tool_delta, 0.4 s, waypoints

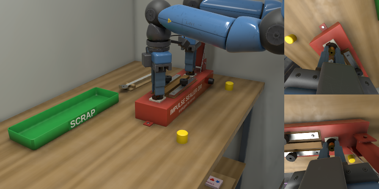R 173 334 1027, -1 100 1, 42 0 91, 18. L 44 334 814, 0 100 0, -26 0 97, 18. Camera 428, 0 40 92, 100 1 0

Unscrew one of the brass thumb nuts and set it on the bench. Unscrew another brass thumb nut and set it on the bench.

R498501500500500393482 L502500500500501390482
